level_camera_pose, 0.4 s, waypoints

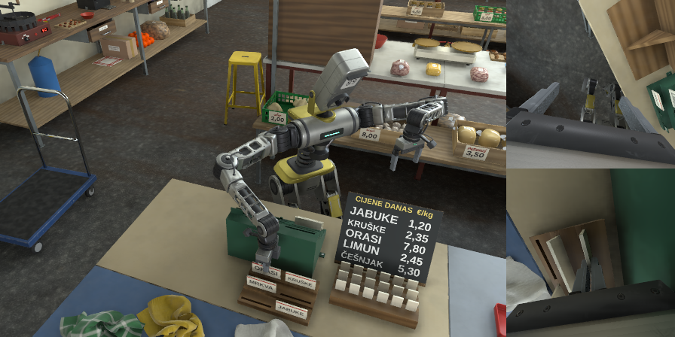R 46 1153 963, 0 100 -1, 36 0 93, 5. L 607 938 1314, 0 100 0, -90 0 -44, 110. Base. Camera 1235, 0 59 81, 100 0 0
R511788491500600499536500593005 L652735578500600500410500456110 B500500500

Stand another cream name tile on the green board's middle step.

R513748493500600499522501598000 L652734578
